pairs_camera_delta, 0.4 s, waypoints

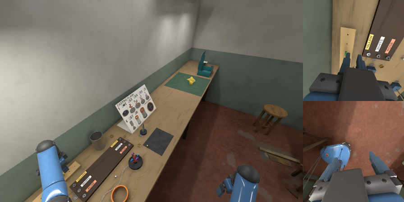R 408 489 667, 0 80 60, 100 1 -1, 94. L -534 415 773, 1 80 60, 85 31 -42, 22. Base. Camera 911, 0 -80 -60

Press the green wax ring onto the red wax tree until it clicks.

R: position x=+0 y=+0 z=+0 | L: position x=-40 y=+34 z=+17 rotation rx=+0.0 ry=-2.1 rz=-0.8 | base forward=+0 left=+0 turn_left=+0.0
